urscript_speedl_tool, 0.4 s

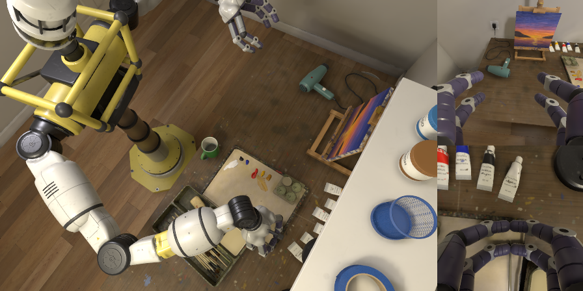R 87 1250 43, 33 92 -21, -48 -3 -88, 0, tips 29 -11 211, 29 11 211, -29 11 211, -29 -11 211. L 93 951 889, 69 61 -38, -49 0 -87, 130, tips 29 78 235, 29 -78 235, -29 -78 235, -29 77 234. Camera 2075, -10 93 35, 99 11 0

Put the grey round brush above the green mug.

speedl(in_tool([0.039, 0.003, -0.155, -0.05, 0.05, 0.11]), a=5) # right
rq_move(254) # right
set_thumb([0.000, -0.004, 0.001]) # right
set_index([0.000, 0.002, 0.000]) # right
set_middle([0.000, 0.000, 0.000]) # right
set_ring([0.000, 0.000, 0.000]) # right
speedl(in_tool([0.000, 0.000, 0.000, 0.00, 0.00, 0.00]), a=5) # left
rq_move(91) # left
set_thumb([0.000, 0.000, 0.000]) # left
set_index([0.000, 0.000, 0.000]) # left
set_middle([0.000, 0.000, 0.000]) # left
set_ring([0.000, 0.000, 0.000]) # left
